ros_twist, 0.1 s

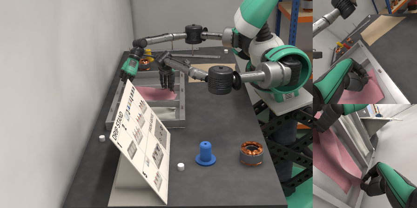R 720 -175 73, 43 -9 -90, 21 98 0, 0, tips 15 40 124, 16 55 125, 7 44 65, -10 42 58, -22 41 53. L 507 -114 55, 1 0 -100, 27 96 0, 0, tips 15 -46 122, 19 -58 125, 3 -58 125, -13 -52 121, -27 -54 109. Base. Camera 758 1527 845, -9 -88 -46, -99 14 -7

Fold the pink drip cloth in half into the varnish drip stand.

right_twist: {linear: {x: 0.001, y: -0.017, z: -0.018}, angular: {x: 0.00, y: 0.00, z: 0.00}}
right_gripper: {position: 0.000}
right_thumb: {thumb_x: 0.000, thumb_y: 0.000, thumb_z: 0.000}
right_index: {index_x: 0.000, index_y: 0.000, index_z: 0.000}
right_middle: {middle_x: 0.000, middle_y: 0.000, middle_z: 0.000}
right_ring: {ring_x: 0.000, ring_y: 0.000, ring_z: 0.000}
right_little: {little_x: 0.000, little_y: 0.000, little_z: 0.000}
left_twist: {linear: {x: -0.007, y: -0.005, z: -0.022}, angular: {x: 0.00, y: 0.00, z: 0.00}}
left_gripper: {position: 0.000}
left_thumb: {thumb_x: 0.000, thumb_y: 0.000, thumb_z: 0.000}
left_index: {index_x: 0.000, index_y: 0.000, index_z: 0.000}
left_middle: {middle_x: 0.000, middle_y: 0.000, middle_z: 0.000}
left_ring: {ring_x: 0.000, ring_y: 0.000, ring_z: 0.000}
left_little: {little_x: 0.000, little_y: 0.000, little_z: 0.000}
cmd_vel: {linear: {x: 0.000, y: 0.000}, angular: {z: 0.00}}
